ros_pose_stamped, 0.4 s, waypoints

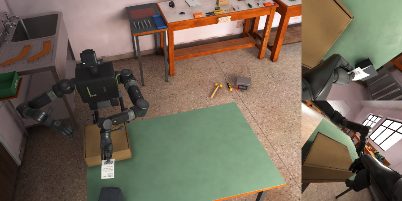R 446 -204 187, 16 28 -94, 41 85 33, 27, tips 16 24 124, 21 65 125, 4 66 125, -13 67 121, -28 71 109. L 698 35 174, 94 -14 -31, 31 0 95, 0, tips 13 -45 122, 17 -54 126, 4 -57 126, -13 -65 122, -27 -67 109. Base. Camera 1657 236 1499, -73 7 -68, 17 98 -8
right_pose: {position: {x: 0.4462, y: -0.2042, z: 0.1870}, orientation: {x: 0.224, y: 0.960, z: 0.159, w: 0.048}}
right_gripper: {position: 0.0267}
right_thumb: {thumb_x: 0.0155, thumb_y: 0.0238, thumb_z: 0.1242}
right_index: {index_x: 0.0207, index_y: 0.0654, index_z: 0.1254}
right_middle: {middle_x: 0.0039, middle_y: 0.0656, middle_z: 0.1252}
right_ring: {ring_x: -0.0127, ring_y: 0.0667, ring_z: 0.1214}
right_little: {little_x: -0.0276, little_y: 0.0707, little_z: 0.1094}
left_pose: {position: {x: 0.6983, y: 0.0348, z: 0.1745}, orientation: {x: 0.600, y: 0.542, z: 0.371, w: 0.456}}
left_gripper: {position: 0.0000}
left_thumb: {thumb_x: 0.0130, thumb_y: -0.0449, thumb_z: 0.1223}
left_index: {index_x: 0.0165, index_y: -0.0538, index_z: 0.1258}
left_middle: {middle_x: 0.0038, middle_y: -0.0567, middle_z: 0.1259}
left_ring: {ring_x: -0.0125, ring_y: -0.0651, ring_z: 0.1216}
left_little: {little_x: -0.0271, little_y: -0.0669, little_z: 0.1094}
base: {forward: 0.0000, left: 0.0000, turn_left: 0.000}

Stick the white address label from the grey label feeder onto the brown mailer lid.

right_pose: {position: {x: 0.4554, y: -0.1823, z: 0.1846}, orientation: {x: 0.155, y: 0.978, z: 0.136, w: 0.033}}
right_gripper: {position: 0.0129}
right_thumb: {thumb_x: 0.0148, thumb_y: 0.0304, thumb_z: 0.1243}
right_index: {index_x: 0.0207, index_y: 0.0572, index_z: 0.1255}
right_middle: {middle_x: 0.0039, middle_y: 0.0574, middle_z: 0.1252}
right_ring: {ring_x: -0.0127, ring_y: 0.0586, ring_z: 0.1214}
right_little: {little_x: -0.0277, little_y: 0.0624, little_z: 0.1094}
left_pose: {position: {x: 0.6228, y: 0.0317, z: 0.1823}, orientation: {x: 0.595, y: 0.582, z: 0.360, w: 0.422}}
left_gripper: {position: 0.0001}
left_thumb: {thumb_x: 0.0188, thumb_y: -0.0666, thumb_z: 0.1116}
left_index: {index_x: 0.0187, index_y: -0.0408, index_z: 0.1207}
left_middle: {middle_x: 0.0041, middle_y: -0.0528, middle_z: 0.1241}
left_ring: {ring_x: -0.0126, ring_y: -0.0652, ring_z: 0.1216}
base: {forward: 0.0001, left: 0.0000, turn_left: 0.000}
